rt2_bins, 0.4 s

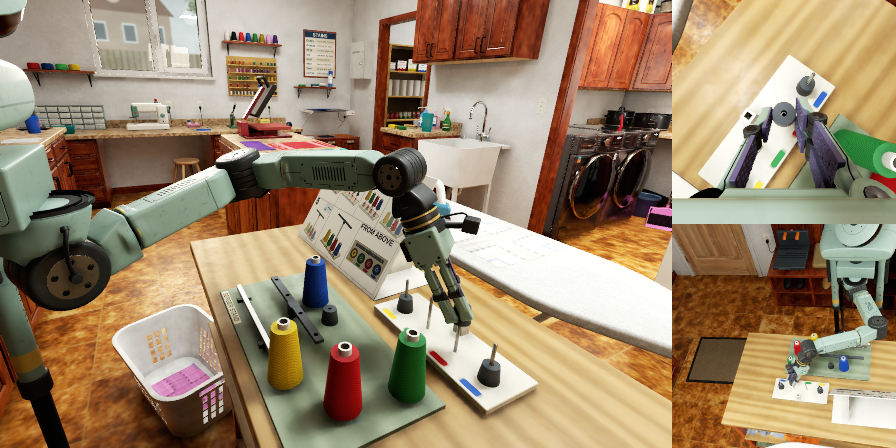R 806 -269 109, 29 -40 -87, -80 -60 1, 29. Base. Camera 383 -638 448, 42 83 -36, 89 -45 2

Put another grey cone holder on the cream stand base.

0 128 128 125 128 128 128 255 128 128 128
